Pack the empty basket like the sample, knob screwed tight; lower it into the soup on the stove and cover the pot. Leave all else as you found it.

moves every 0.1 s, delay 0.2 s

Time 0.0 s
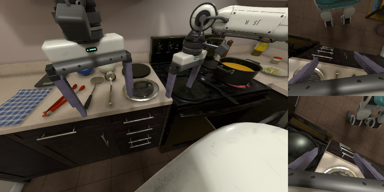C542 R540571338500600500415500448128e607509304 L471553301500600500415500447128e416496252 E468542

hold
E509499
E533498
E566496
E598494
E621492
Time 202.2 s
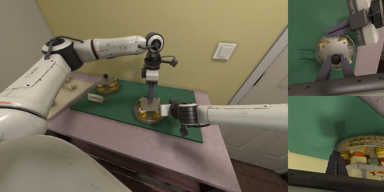C539 R529601352494565576400500492003e583520258 L507584347500600500470500405030e434524333 E532539

L499500502500554500500e498501500
L499500502500554500500
L499500502500554499500
L499500502500554500500
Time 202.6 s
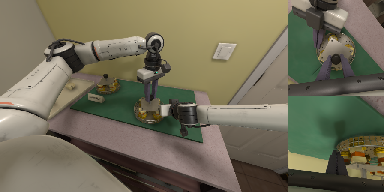C539 R530602352494565576400500492003e583521259 L507584347500600500410500457030e434526333 E532539

L500500502500553500500
L500500502500553500500
L500500502500554500500e500501500
L500500502500554500500
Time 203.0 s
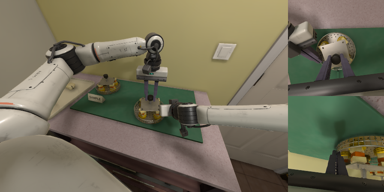C539 R530602352494565576400500492003e583521258 L507584347500600500407500537030e434528334 E532539

L500500502500550500500
L500500502500531500500
L500500502500511500500
hold
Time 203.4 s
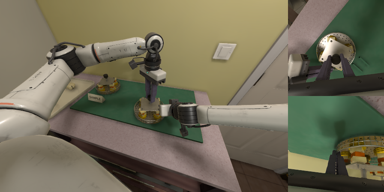C539 R530601352494565576400500492003e583520258 L507584347500600500458500591030e434528334 E532539

hold
L500500501500499500510
hold
hold
hold
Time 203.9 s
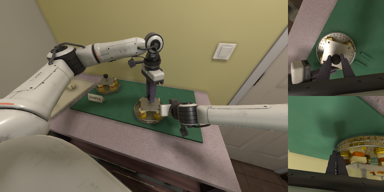C539 R530602352494564576400500492003e583521258 L507584347500600500462500593030e434528334 E532539

L501500500500496500500
L501499500500477500500
L500499500500457500500e499495499
L500500499500448500500
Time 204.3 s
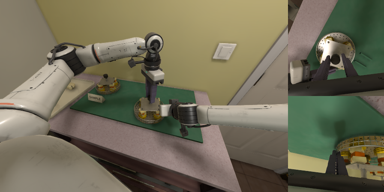C539 R530601352494565576400500492003e583520258 L507584348500600500455500589040e434528334 E532539

L500500499500446500500
L500500500500446500500
L500500500500446500500
L500500500500446500500e499495499
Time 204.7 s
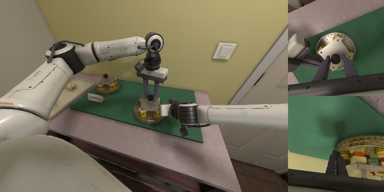C539 R530601352494565576400500492003e583520258 L507584348500600500405500531040e434526333 E532539

L500500500500446500500
L500499500500446499500
L501500500500446499500
L500500499500446500500
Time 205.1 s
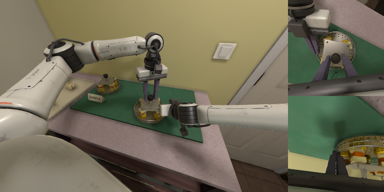C539 R530601352494565576400500492003e583520258 L507584348500600500412500452040e434525333 E532539

L500500499500446500500e499495499
L500500500500446500500
L500500500500446500500
L500500500500446500500
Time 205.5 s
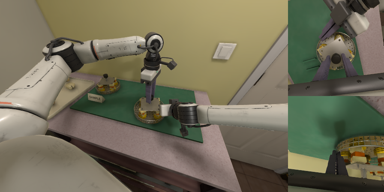C539 R530601352494565576400500492003e583520258 L507584348500600500476500403040e434524333 E532539

L500499500500446500500
L500499500500446500500e500494499
L501500499500446500500
L500500500500446500500
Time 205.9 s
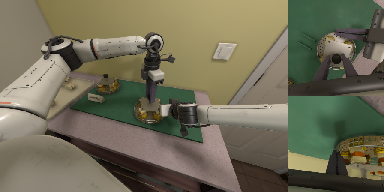C539 R530601352494565576400500492003e583520258 L507584348500600500555500417040e434522333 E532539

L500500500500446500500
L500500500500446500500e499493498
L500500499500446500500
L500499500500446500500
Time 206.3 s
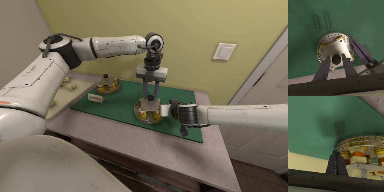C539 R530602352494565576400500492003e583521258 L507584348500600500599500484040e434520332 E532539

L500500500500446500500
L500500500500446500500
L500500499500446500500
L500500499500446500500
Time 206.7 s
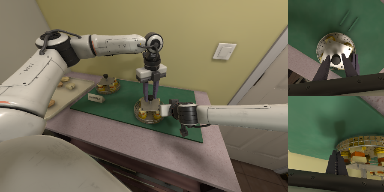C539 R530601352494565576400500492003e583520258 L507584348500600500578500562040e433519332 E532539

L500500500500450500500e502492498
L500500500500469500500
hold
L500500500
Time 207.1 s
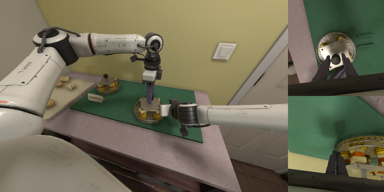C539 R530601352494565576400500492003e583520258 L507584348500600500520500598040e433517331 E532539

hold
L500500500500500500478
hold
hold
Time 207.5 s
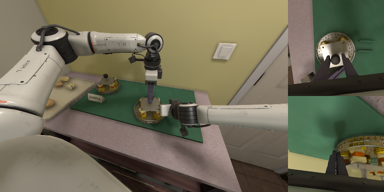C539 R530601352494565576400500492003e583520258 L507584348500600500511500599040e433516331 E532539

hold
hold
hold
L500499501500504500500
L500500501500523500500
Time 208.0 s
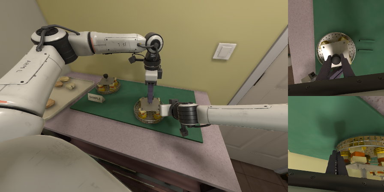C539 R530601352494565576400500492003e583520258 L507584347500600500511500599030e433516331 E532539

L500500501501543500500
L500500501501552500500
L500500501500554500500
L500500501500554500500
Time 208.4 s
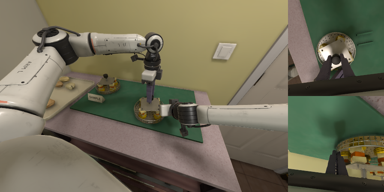C539 R530601352494565576400500492003e583520258 L507584348500600500553500585029e433518332 E532539

L500500501501554500500
L500500500501554500500e499500500
L500500500501554500500
L500500500501554500500
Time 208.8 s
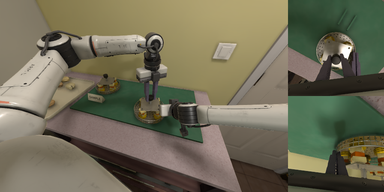C539 R530601352494565576400500492003e583520258 L507584348500600499598500519029e434520332 E532539

L499500500500554500500
L499500500500554500500
L499500500500554500500
L499500501500554500500
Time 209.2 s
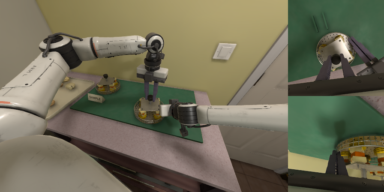C539 R529602352494565576400500492003e583520258 L507584348500600500581500441029e434522333 E532539

L499500501500554500500e499501500
L499500501500554500500
L499500501500554500500
L498500501500554500500
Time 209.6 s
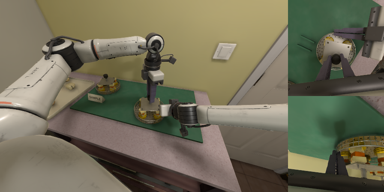C539 R529602352494565576400500492003e583520258 L507584348500600500511500401029e434523333 E532539

L498500501500554500500
L499500502500554500500
L499500502500554500500e499501500
L499500502500554500500
